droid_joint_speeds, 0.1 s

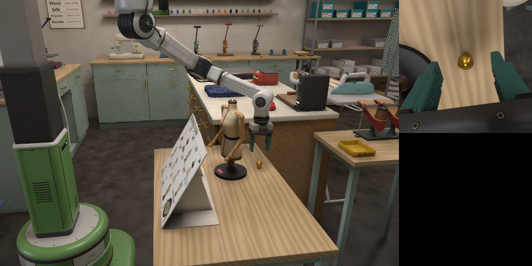R joints -39 58 96 66 -62 -73 57, 837 -30 91, 0 0 -100, 100 -2 0, 64. Torso joints 569. Base. Camera 388 -1273 654, 13 93 -35, 99 -14 -1

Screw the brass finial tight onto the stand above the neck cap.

[0.09, -0.09, 0.00, -0.14, 0.05, 0.09, 0.01, 0.32, -0.002, 0.000, 0.000, 0.00]
